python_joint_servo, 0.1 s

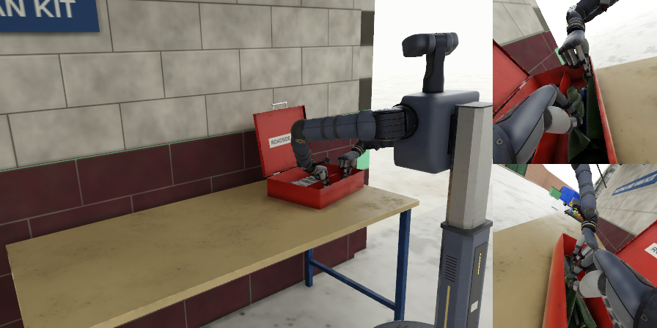R joints 54 35 -63 65 123 -66 -78, 557 -119 107, -11 38 -92, 8 92 38, 0, tips 15 41 125, 22 55 126, 7 45 63, -10 43 56, -22 42 51. L joints 84 22 -126 71 3 23 97, 571 1 76, -13 -35 -93, -48 84 -25, 0, tips 15 -39 125, 16 -52 126, 7 -45 63, -11 -43 56, -22 -42 51. Torso joints 782. Base. Camera -775 1375 697, 80 -54 -25, -56 -82 -4
right.servo_j([0.934, 0.617, -1.106, 1.129, 2.145, -1.156, -1.366])
right.gripper.move(0.000)
right.move_thumb(0.015, 0.041, 0.125)
right.move_index(0.022, 0.055, 0.126)
right.move_middle(0.007, 0.045, 0.063)
right.move_ring(-0.010, 0.043, 0.056)
right.move_little(-0.022, 0.042, 0.051)
left.servo_j([1.458, 0.381, -2.195, 1.233, 0.047, 0.395, 1.699])
left.gripper.move(0.000)
left.move_thumb(0.015, -0.039, 0.125)
left.move_index(0.016, -0.052, 0.126)
left.move_middle(0.007, -0.045, 0.063)
left.move_ring(-0.011, -0.043, 0.056)
left.move_little(-0.022, -0.042, 0.051)
torso.move(0.782)
base.move(0.000, 0.000, 0.000)

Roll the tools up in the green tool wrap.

right.servo_j([0.934, 0.618, -1.106, 1.131, 2.146, -1.157, -1.366])
right.move_thumb(0.017, 0.060, 0.117)
right.move_index(0.020, 0.036, 0.118)
right.move_ring(-0.010, 0.043, 0.055)
right.move_little(-0.021, 0.042, 0.051)
left.servo_j([1.450, 0.373, -2.197, 1.218, 0.047, 0.410, 1.699])
left.move_thumb(0.017, -0.060, 0.117)
left.move_index(0.020, -0.032, 0.118)
left.move_little(-0.021, -0.041, 0.051)
